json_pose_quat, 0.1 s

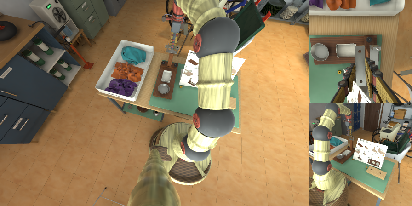R 715 126 1117, 0 0 -100, 99 -14 0, 23. Base. Camera 35 198 1675, 36 3 -93, 9 -100 0
{"arm": {"position": [0.715, 0.126, 1.117], "rotation": [0.001, 0.754, 0.657, -0.002], "gripper": 0.023}, "base": [0.000, 0.000, 0.000]}

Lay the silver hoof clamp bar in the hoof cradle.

{"arm": {"position": [0.723, 0.125, 1.117], "gripper": 0.000}}
